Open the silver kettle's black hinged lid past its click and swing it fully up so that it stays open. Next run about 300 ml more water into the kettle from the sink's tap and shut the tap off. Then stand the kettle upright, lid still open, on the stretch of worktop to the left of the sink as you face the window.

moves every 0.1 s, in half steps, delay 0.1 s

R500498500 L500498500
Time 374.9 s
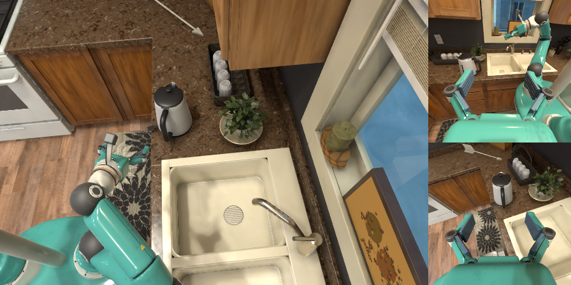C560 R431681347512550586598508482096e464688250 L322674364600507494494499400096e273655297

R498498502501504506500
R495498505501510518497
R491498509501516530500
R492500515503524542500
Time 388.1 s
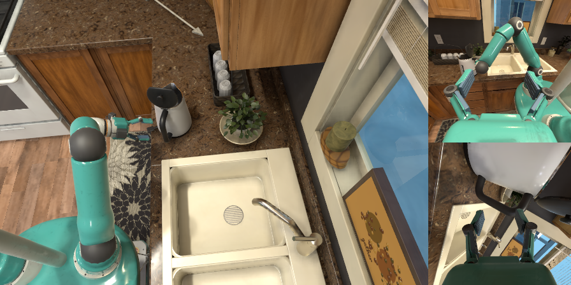C560 R427737398585548523530421553063e411663338 L322674364600507494494499400096e273655297

R506520509469520497500
R506518509471520498500
R506516509474520502500
R505516507476518504503
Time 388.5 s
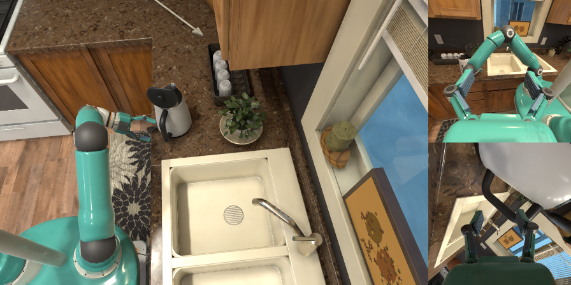C560 R428742401587549498538434564066e407672349 L322674364600507494494499400096e273655297

R503512504483514505500
R502506502490508504500
R502502500496504501500
R500498500
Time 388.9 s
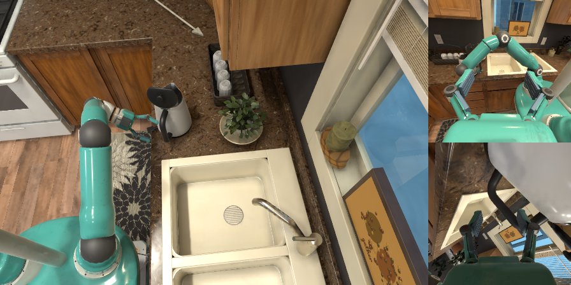C560 R429745402585550484547443567069e406678355 L322674364600507494494499400096e273655297

R500498500500500500500
hold
R502498498
R512500496
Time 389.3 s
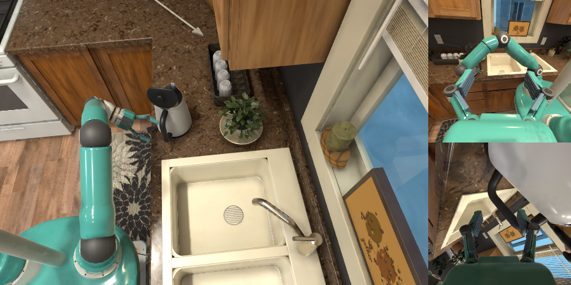C560 R429745402585550484547443568069e406679355 L322674364600507494494499400096e273655297

R525504494
R535510492
R539512492
R539510492
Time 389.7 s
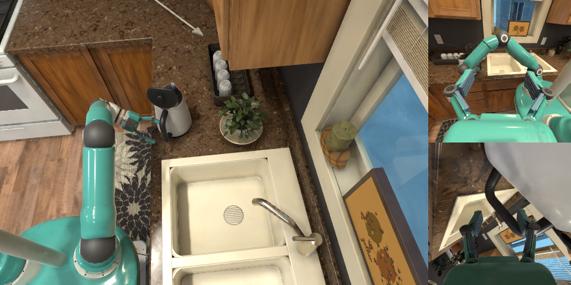C560 R435747401585550484547443567069e409679355 L322674364600507494494499400096e273655297

R538510494
R532508495
R524506496
R512502496
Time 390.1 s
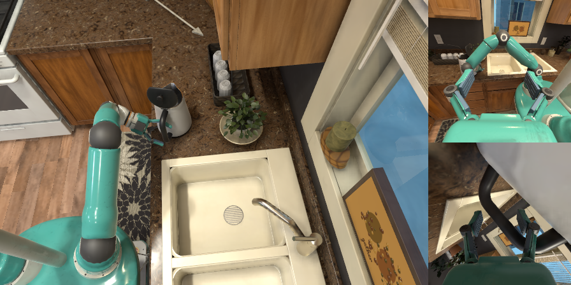C560 R442749400585550484547443567069e414679354 L322674364600507494494499400096e273655297

hold
hold
R500496500502500500473
hold
